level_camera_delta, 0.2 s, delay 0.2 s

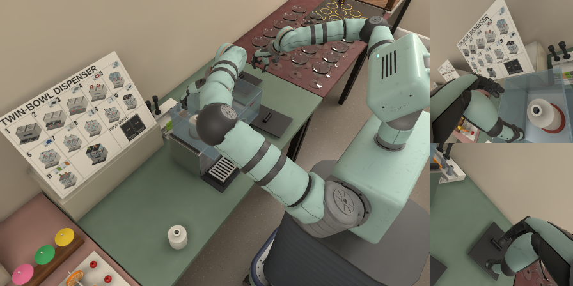R 196 825 1065, 0 100 0, -79 0 62, 19, tips 13 18 104, 12 61 105, 6 37 62. L -50 692 707, 0 100 -2, 99 1 12, 66, tips 13 0 104, 20 -79 106, 6 -79 105. Base. Camera 1807, 1 78 62, 100 -1 0

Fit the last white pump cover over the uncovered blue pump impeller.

R499500500500500500499t500500500i500500500m499500500 L482498429500500500499t500500500i500500500m500500500 B500500500
